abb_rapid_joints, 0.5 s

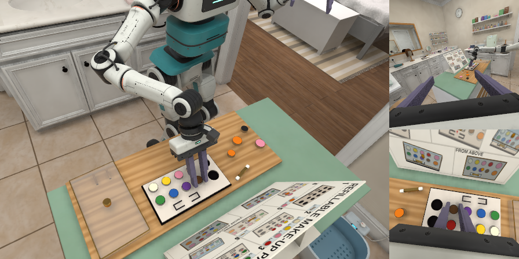R joints 44 62 -37 87 -120 77 25, 563 -476 41, 40 -7 -92, -18 -98 0, 26. L joints 5 50 38 125 -62 76 -29, 393 249 338, 49 -85 -19, -87 -49 -2, 128. Torso joints 364. Base. Camera 765 -779 706, -41 50 -76, 68 72 10
T_ROB_R: MoveAbsJ [43.7,62.5,-36.9,87.5,-120.0,77.2,24.7], vmax, fine, tool0;
T_ROB_R: g_MoveTo 26.3;
T_ROB_L: MoveAbsJ [4.6,50.1,37.6,124.9,-62.0,76.2,-28.9], vmax, fine, tool0;
T_ROB_L: g_MoveTo 128.0;
Set_torso [364.5];
Set_base [0.0,0.0,0.0];

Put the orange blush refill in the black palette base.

T_ROB_R: MoveAbsJ [44.6,62.6,-36.7,88.2,-119.7,78.6,25.1], vmax, fine, tool0;
T_ROB_R: g_MoveTo 41.3;
T_ROB_L: MoveAbsJ [4.5,50.1,37.7,124.9,-62.0,76.2,-28.9], vmax, fine, tool0;
